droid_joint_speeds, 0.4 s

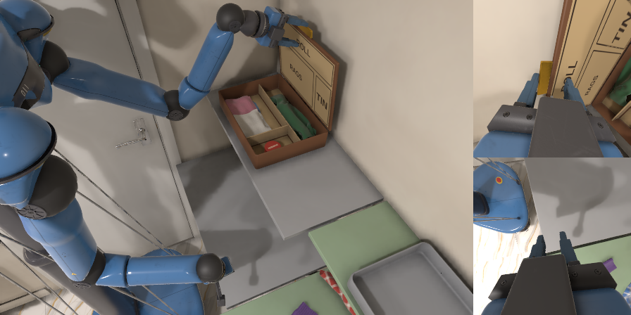R joints 19 -16 104 18 -83 -112, 354 -236 122, 17 27 -95, 98 0 18, 31. L joints -11 50 99 -10 -83 -84, 770 116 705, 92 0 -40, -40 0 -92, 52. Torso joints 839. Base. Camera 303 -669 1196, 20 63 -75, 93 -36 -5

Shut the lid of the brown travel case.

[0.01, -0.01, 0.01, 0.00, 0.00, -0.01, 0.67, 0.00, 0.11, -0.06, 0.00, -0.14, 0.00, 0.46, 0.000, 0.000, 0.000, 0.000]
